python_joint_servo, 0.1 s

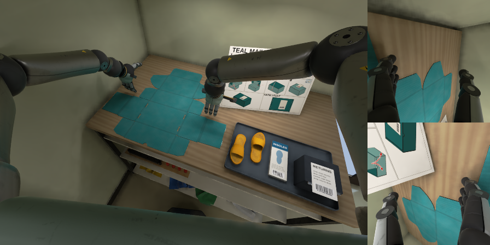R joints 99 9 -126 81 -56 -19 -1, 695 -95 903, 53 -15 -83, -80 22 -55, 126, tips 0 -76 145, 23 74 147, 0 74 147, -23 74 147. L joints 91 40 -121 66 -24 -6 -79, 811 351 915, 67 -5 -74, 69 -31 65, 126, tips 0 76 145, 23 -74 146, 0 -74 146, -23 -74 146. Torso joints 764. Base. Head 6 54. Camera 129 9 1480, 57 6 -82, 10 -99 0
right.servo_j([1.732, 0.149, -2.202, 1.409, -0.982, -0.339, -0.017])
right.gripper.move(0.126)
right.move_thumb(0.000, -0.076, 0.145)
right.move_index(0.023, 0.074, 0.147)
right.move_middle(0.000, 0.074, 0.147)
right.move_ring(-0.023, 0.074, 0.147)
left.servo_j([1.595, 0.700, -2.112, 1.145, -0.422, -0.104, -1.370])
left.gripper.move(0.126)
left.move_thumb(0.000, 0.076, 0.145)
left.move_index(0.023, -0.074, 0.146)
left.move_middle(0.000, -0.074, 0.146)
left.move_ring(-0.023, -0.074, 0.146)
torso.move(0.764)
base.move(0.000, 0.000, 0.000)
head.move(0.100, 0.951)

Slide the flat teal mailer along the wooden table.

right.servo_j([1.705, 0.154, -2.189, 1.404, -0.982, -0.366, -0.026])
right.move_thumb(0.000, -0.075, 0.145)
right.move_index(0.023, 0.074, 0.146)
right.move_middle(0.000, 0.074, 0.146)
right.move_ring(-0.023, 0.074, 0.146)
left.servo_j([1.574, 0.698, -2.113, 1.142, -0.403, -0.112, -1.372])
left.move_index(0.023, -0.073, 0.146)
left.move_middle(0.000, -0.073, 0.146)
left.move_ring(-0.023, -0.073, 0.146)
torso.move(0.762)
head.move(0.098, 0.950)
